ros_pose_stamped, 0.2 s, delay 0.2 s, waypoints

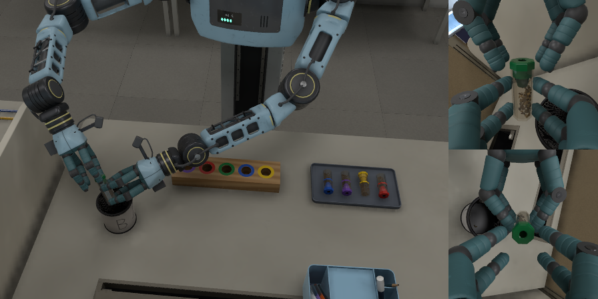R 615 -276 186, 41 52 -75, 70 34 63, 36, tips 19 -26 131, 19 26 131, -19 26 131, -19 -26 131. L 621 -234 155, 57 -79 -23, -70 -33 -63, 17, tips 19 15 130, 19 -18 132, -19 -17 132, -19 16 131. Base. Camera 1200 158 1052, -64 -13 -75, -20 98 0
right_pose: {position: {x: 0.6147, y: -0.2758, z: 0.1860}, orientation: {x: 0.454, y: 0.817, z: 0.351, w: 0.058}}
right_gripper: {position: 0.0356}
right_thumb: {thumb_x: 0.0186, thumb_y: -0.0261, thumb_z: 0.1312}
right_index: {index_x: 0.0186, index_y: 0.0257, index_z: 0.1309}
right_middle: {middle_x: -0.0186, middle_y: 0.0257, middle_z: 0.1309}
right_ring: {ring_x: -0.0186, ring_y: -0.0258, ring_z: 0.1311}
left_pose: {position: {x: 0.6207, y: -0.2339, z: 0.1547}, orientation: {x: 0.534, y: -0.573, z: 0.617, w: 0.074}}
left_gripper: {position: 0.0168}
left_thumb: {thumb_x: 0.0186, thumb_y: 0.0155, thumb_z: 0.1300}
left_index: {index_x: 0.0186, index_y: -0.0175, index_z: 0.1316}
left_middle: {middle_x: -0.0186, middle_y: -0.0171, middle_z: 0.1315}
left_ring: {ring_x: -0.0186, ring_y: 0.0160, ring_z: 0.1310}
base: {forward: 0.0000, left: 0.0000, turn_left: 0.000}

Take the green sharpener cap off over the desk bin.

right_pose: {position: {x: 0.6157, y: -0.2748, z: 0.1848}, orientation: {x: 0.458, y: 0.815, z: 0.351, w: 0.061}}
right_gripper: {position: 0.0169}
right_thumb: {thumb_x: 0.0186, thumb_y: -0.0141, thumb_z: 0.1312}
right_index: {index_x: 0.0186, index_y: 0.0137, index_z: 0.1309}
right_middle: {middle_x: -0.0186, middle_y: 0.0137, middle_z: 0.1309}
right_ring: {ring_x: -0.0186, ring_y: -0.0138, ring_z: 0.1311}
left_pose: {position: {x: 0.6206, y: -0.2333, z: 0.1552}, orientation: {x: 0.531, y: -0.574, z: 0.619, w: 0.074}}
left_gripper: {position: 0.0022}
left_thumb: {thumb_x: 0.0186, thumb_y: -0.0199, thumb_z: 0.1070}
left_index: {index_x: 0.0186, index_y: 0.0332, index_z: 0.0886}
left_middle: {middle_x: -0.0186, middle_y: 0.0325, middle_z: 0.0886}
left_ring: {ring_x: -0.0186, ring_y: -0.0322, ring_z: 0.0902}
base: {forward: -0.0002, left: 0.0001, turn_left: 0.000}
